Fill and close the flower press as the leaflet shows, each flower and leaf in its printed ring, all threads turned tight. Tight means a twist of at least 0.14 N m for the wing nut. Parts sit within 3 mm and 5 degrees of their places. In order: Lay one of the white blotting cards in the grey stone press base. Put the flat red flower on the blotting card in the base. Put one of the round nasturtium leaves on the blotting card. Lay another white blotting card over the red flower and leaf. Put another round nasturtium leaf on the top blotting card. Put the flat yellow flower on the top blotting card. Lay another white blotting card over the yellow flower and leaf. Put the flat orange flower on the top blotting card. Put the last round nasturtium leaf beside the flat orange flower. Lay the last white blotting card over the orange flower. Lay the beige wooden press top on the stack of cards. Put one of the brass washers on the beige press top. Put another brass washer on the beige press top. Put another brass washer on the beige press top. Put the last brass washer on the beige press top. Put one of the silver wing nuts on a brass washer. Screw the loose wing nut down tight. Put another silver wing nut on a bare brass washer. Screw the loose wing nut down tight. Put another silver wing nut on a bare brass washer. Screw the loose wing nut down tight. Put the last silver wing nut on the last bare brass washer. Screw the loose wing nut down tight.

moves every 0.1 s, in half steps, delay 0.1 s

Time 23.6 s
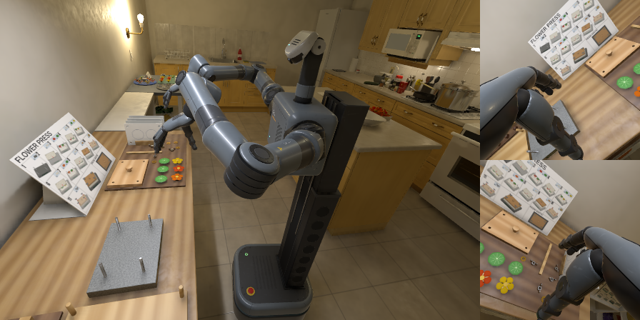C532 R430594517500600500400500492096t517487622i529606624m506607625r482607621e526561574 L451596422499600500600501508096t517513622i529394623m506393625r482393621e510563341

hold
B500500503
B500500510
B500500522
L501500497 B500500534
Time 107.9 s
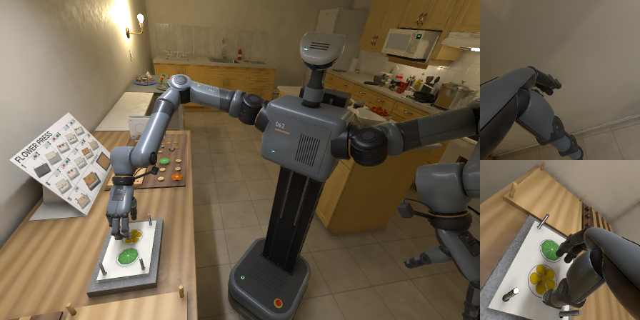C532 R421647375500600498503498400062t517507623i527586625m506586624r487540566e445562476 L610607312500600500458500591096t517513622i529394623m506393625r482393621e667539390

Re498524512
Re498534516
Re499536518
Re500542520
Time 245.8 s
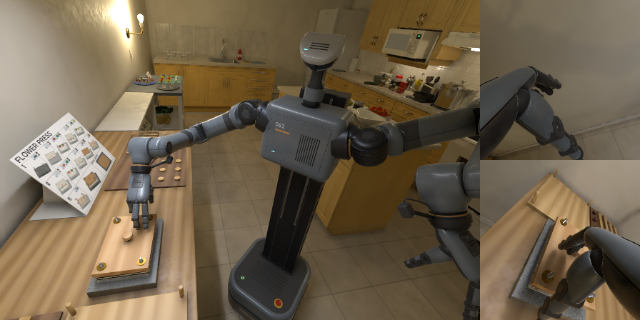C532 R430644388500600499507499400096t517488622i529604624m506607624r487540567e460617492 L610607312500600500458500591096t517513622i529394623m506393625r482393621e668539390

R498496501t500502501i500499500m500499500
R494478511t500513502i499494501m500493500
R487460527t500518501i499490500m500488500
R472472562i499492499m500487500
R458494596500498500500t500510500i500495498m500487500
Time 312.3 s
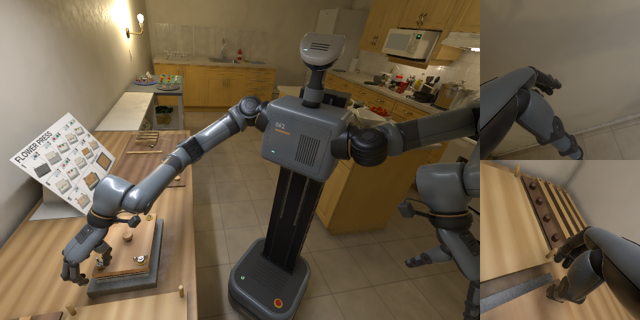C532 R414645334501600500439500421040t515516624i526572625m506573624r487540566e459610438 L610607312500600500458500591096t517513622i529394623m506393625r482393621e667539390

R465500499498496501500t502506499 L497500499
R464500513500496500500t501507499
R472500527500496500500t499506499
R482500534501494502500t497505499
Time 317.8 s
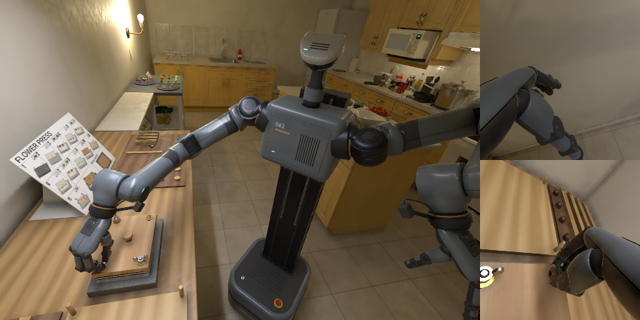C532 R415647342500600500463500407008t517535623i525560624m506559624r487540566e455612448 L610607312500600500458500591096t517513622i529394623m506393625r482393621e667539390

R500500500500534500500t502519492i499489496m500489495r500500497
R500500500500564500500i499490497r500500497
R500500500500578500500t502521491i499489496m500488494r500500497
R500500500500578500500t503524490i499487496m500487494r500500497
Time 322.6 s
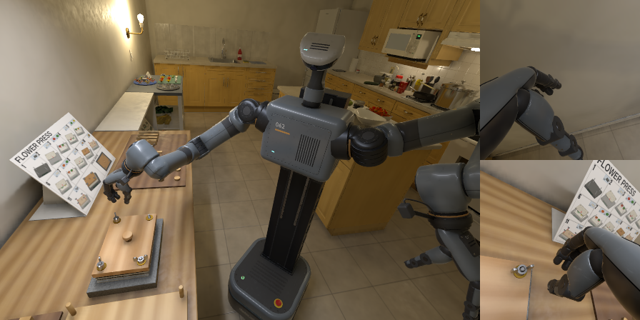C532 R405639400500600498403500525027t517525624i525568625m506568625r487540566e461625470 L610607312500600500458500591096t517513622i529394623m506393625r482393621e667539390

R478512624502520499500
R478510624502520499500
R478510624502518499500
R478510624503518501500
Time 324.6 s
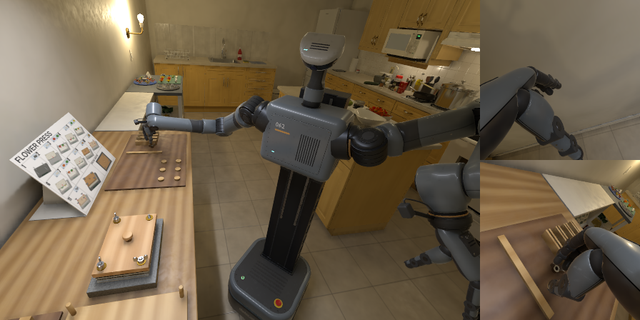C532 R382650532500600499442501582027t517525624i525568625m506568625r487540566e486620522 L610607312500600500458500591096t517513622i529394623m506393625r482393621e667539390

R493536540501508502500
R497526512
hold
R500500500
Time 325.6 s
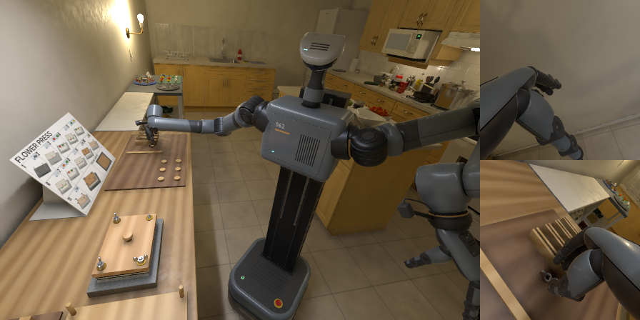C532 R380656540499600499447500584027t517525624i525568625m506568625r487540566e485619521 L610607312500600500458500591096t517513622i529394623m506393625r482393621e667539390

R487532490500502500500
R494528496
R503520501
R503518503m500504502
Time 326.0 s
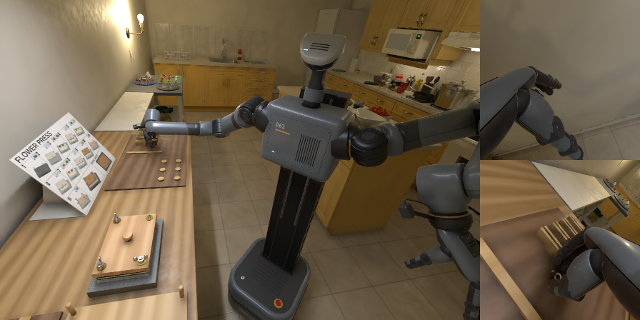C532 R378660538499600501448499585025t517525624i525568625m506565623r487540566e483620519 L610607312500600500458500591096t517513622i529394623m506393625r482393621e667539390

hold
Rm500504502
Rt500503500i500497500m500500501
Rt500506500i499494500m500497501
hold
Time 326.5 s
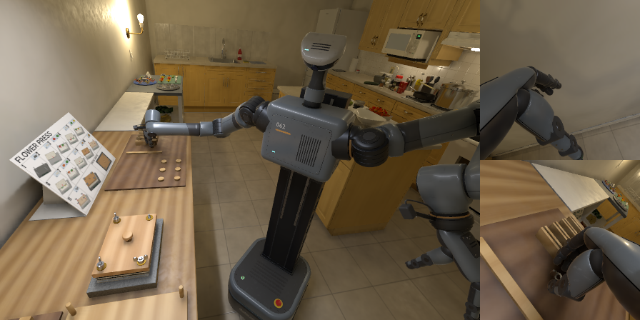C532 R378660538498600502447498585025t517526624i525568625m506566624r487540566e483621519 L610608312500600500458500591096t517513622i529394623m506393625r482393621e667539390

Rt500505500i499494500m500496501
Rt500505500i499494500m500496500
Rt500505500i499494500m500495500
Rt500505500i499494500m500494500
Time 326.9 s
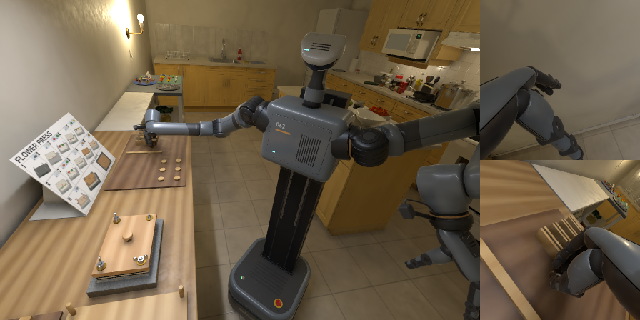C532 R378660539498600502447498585013t517532624i525560625m506564625r487540566e483620519 L610608312500600500458500591096t517513622i529394623m506393625r482393621e667539390

Rt500505500i499494500
Rt500505500m500495500
Ri500499499m500496501
Rt500500499m500496501
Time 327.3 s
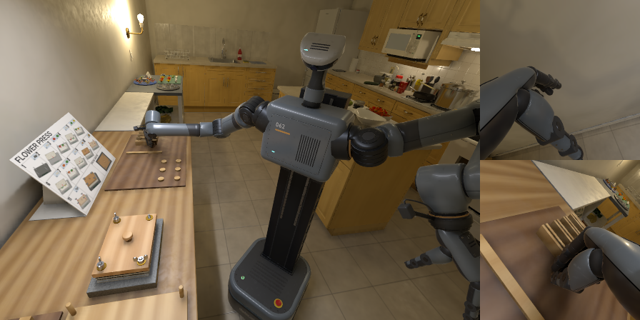C532 R378662538499600501448499585001t517537624i524554626m506555624r487540566e483621519 L610607312500600500458500591096t517513622i529394623m506393625r482393621e667539390

Rt501504499i500495499m500501500
Rt501509497i499493498m500501498r500500498
Rt502512496i499492497m500500498r500500497
Rm500499499r500500497
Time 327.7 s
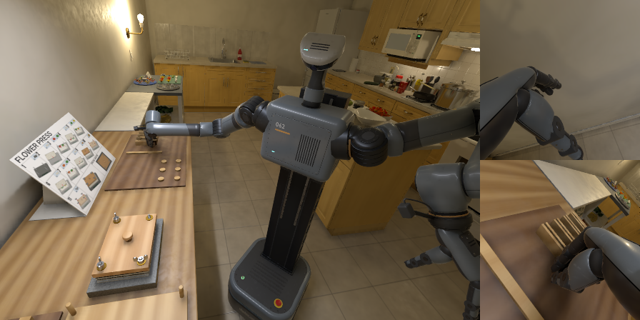C532 R379662539500600500448500585000t516538624i524553625m506553624r487540566e483621518 L610607312500600500458500591096t517513622i529394623m506393625r482393621e667539390

Rr500500497
Rt502509497i499492497r500500497
Rr500500497
hold
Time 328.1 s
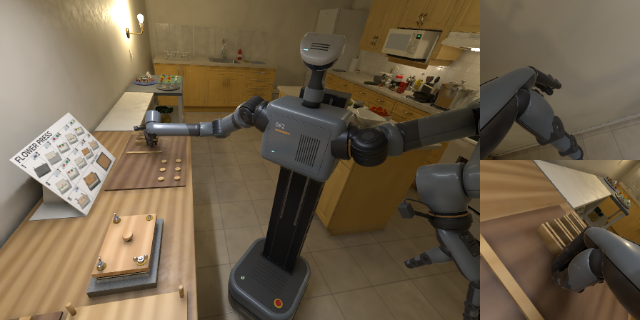C532 R379662539500600500448500585000t516540623i524553625m506552623r487540562e483621518 L610607312500600500458500591096t517513622i529394623m506393625r482393621e667539390

R500498500r500501497e500494504
R499488498e500492506
R503478497e501494508
R516482487t503508498r500501499
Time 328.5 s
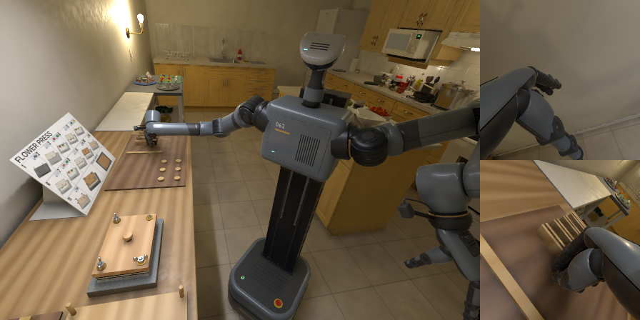C532 R378661539500600500448500585000t516540623i524553625m506552623r487541558e483620519 L610607312500600500458500591096t517513622i529394623m506393625r482393621e667539390

R527492478
R527502478
R523510482
R511516489
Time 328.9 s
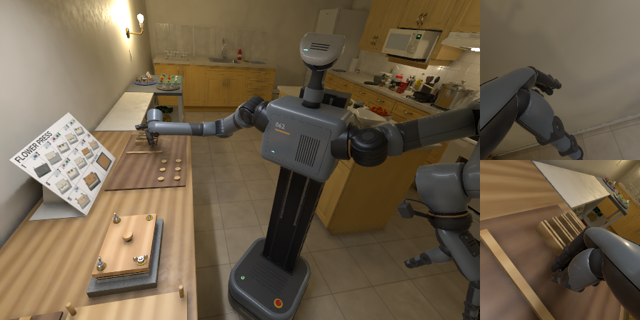C532 R383659535499600500448500585000t516540623i524553625m506552623r487542557e487622521 L610607312500600500458500591096t517513622i529394623m506393625r482393621e667539390

R503518497
R500512500
hold
hold
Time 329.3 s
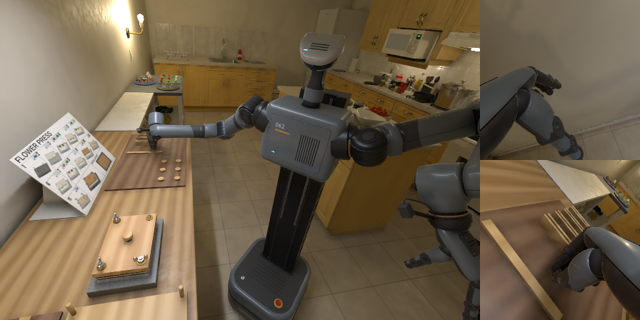C532 R384662534500600500448500585000t516540623i524553625m506552623r487542557e489623520 L610607312500600500458500591096t517513622i529394623m506393625r482393621e667539390

Rt502506498i499493498r500501499
Rt501502499i500498499r500501500
Rt500499500i500501500m500501500r500499500
Rt500499500m500502500r500499501
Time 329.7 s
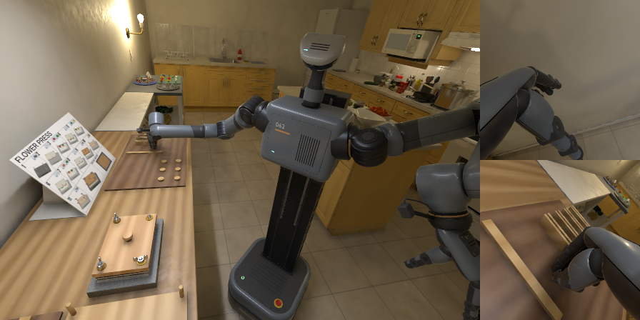C532 R384662533500600500448500585000t516539623i524554625m506552623r486543557e489623520 L610607312500600500458500591096t517513622i529394623m506393625r482393621e667539390

Rt500498500i500502500m500503500
Rt500498500i500502500m500503500
Rt501495500i501507500m500506501r500500501
Rt501490500i501513500m500512501r500499505
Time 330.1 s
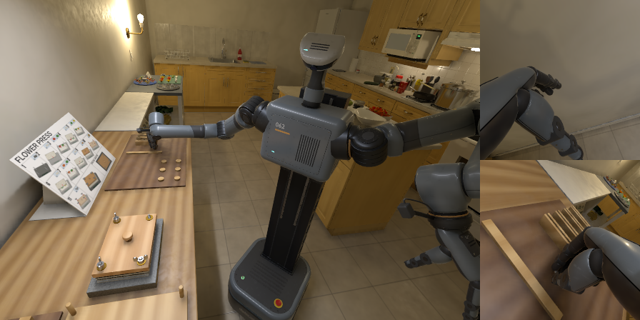C532 R384662534500600500448500585002t515537623i524556625m506555623r487542558e489623520 L610607312500600500458500591096t517513622i529394623m506393625r482393621e667539390

Rt501489500m500512501r500498506
Ri501507499r500499506
Ri500502499m500503501r500500504
hold
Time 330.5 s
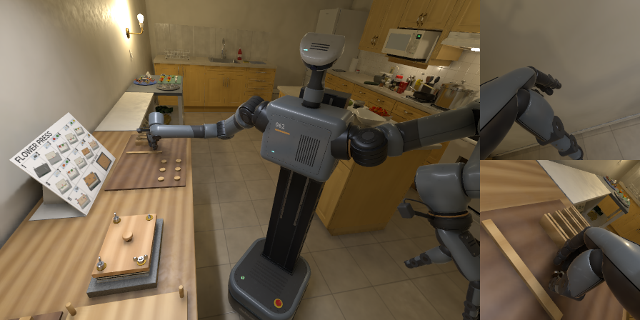C532 R384662534500600500448500585025t517526623i525568625m506568624r487540564e489623520 L610607312500600500458500591096t517513622i529394623m506393625r482393621e667539390

hold
R500498500r500500501
hold
R500498500
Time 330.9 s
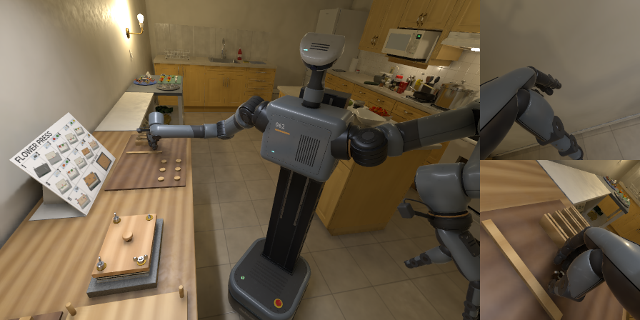C532 R384662534500600500448500585027t517525623i525569624m506568625r487540566e489623520 L610607312500600500458500591096t517513622i529394623m506393625r482393621e667539390

R500496500
R503486501500496500500
R503474503500490500500
R506476504500482500500
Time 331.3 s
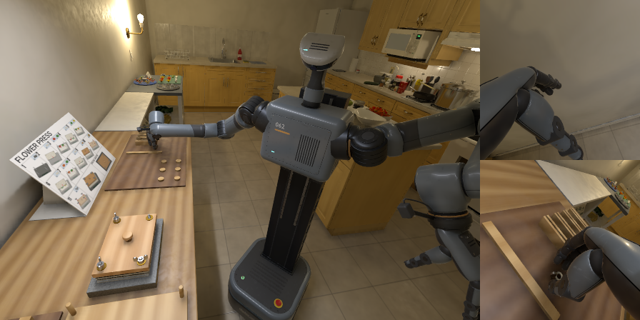C532 R385660534500600500446500584027t517525623i525569624m506568625r487540567e489623521 L610607312500600500458500591096t517513622i529394623m506393625r482393621e667539390

R507482506500476500500
R507488506500472500500
R506488508500472500500
R505490507498476501500
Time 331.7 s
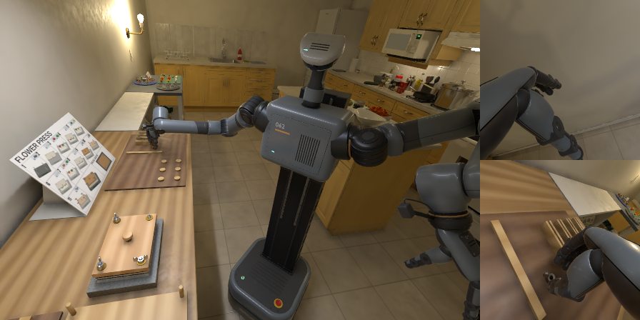C532 R386656535500600500432500573027t517525623i525569624m506568625r487540567e493621524 L610607312500600500458500591096t517513622i529394623m506393625r482393621e667539390

R503494503498484501500e515490515
R503496501500492500500
hold
hold
